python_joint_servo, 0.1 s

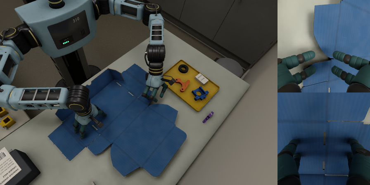R joints 98 42 -91 89 -84 94 -50, 519 -193 14, 1 0 -100, 13 -99 0, 112, tips 19 -66 131, 19 66 131, -19 67 131, -19 -65 131. L joints 92 32 -84 80 -97 68 -30, 634 88 40, 42 -29 -86, 10 -93 37, 32, tips 19 24 109, 19 -24 109, -19 -24 109, -19 24 109. Torso joints 467. Base. Camera 830 -255 739, -34 38 -86, 68 73 6
right.servo_j([1.712, 0.731, -1.583, 1.553, -1.473, 1.645, -0.880])
right.gripper.move(0.112)
right.move_thumb(0.019, -0.066, 0.131)
right.move_index(0.019, 0.066, 0.131)
right.move_middle(-0.019, 0.067, 0.131)
right.move_ring(-0.019, -0.065, 0.131)
left.servo_j([1.611, 0.553, -1.462, 1.389, -1.693, 1.179, -0.528])
left.gripper.move(0.032)
left.move_thumb(0.019, 0.024, 0.109)
left.move_index(0.019, -0.024, 0.109)
left.move_middle(-0.019, -0.024, 0.109)
left.move_ring(-0.019, 0.024, 0.109)
torso.move(0.467)
base.move(0.000, 0.000, 0.000)

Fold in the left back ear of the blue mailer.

right.servo_j([1.695, 0.731, -1.594, 1.551, -1.481, 1.631, -0.885])
right.gripper.move(0.101)
right.move_thumb(0.018, -0.064, 0.131)
right.move_index(0.019, 0.059, 0.133)
right.move_middle(-0.019, 0.059, 0.134)
right.move_ring(-0.019, -0.053, 0.135)
left.servo_j([1.591, 0.543, -1.463, 1.348, -1.718, 1.125, -0.546])
left.gripper.move(0.033)
torso.move(0.466)
